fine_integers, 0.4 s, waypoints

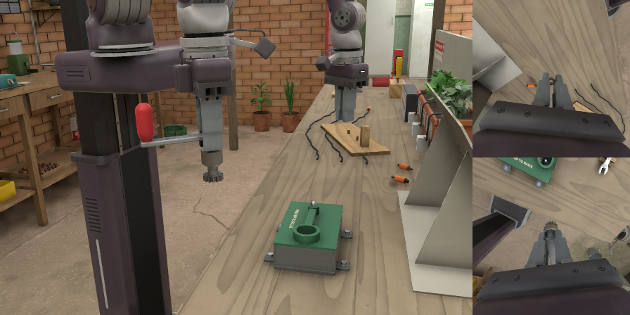R 319 -336 241, 0 0 -100, 67 -74 0, 18. L 426 140 183, 0 1 -100, -82 57 1, 12. Base. Camera 628 -906 416, -41 86 -30, 91 41 -4
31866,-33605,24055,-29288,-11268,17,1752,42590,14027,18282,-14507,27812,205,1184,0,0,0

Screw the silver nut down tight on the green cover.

31834,-33669,24161,-29226,-11244,130,51,41379,-754,18139,-20652,23612,36,39,-1,0,-3
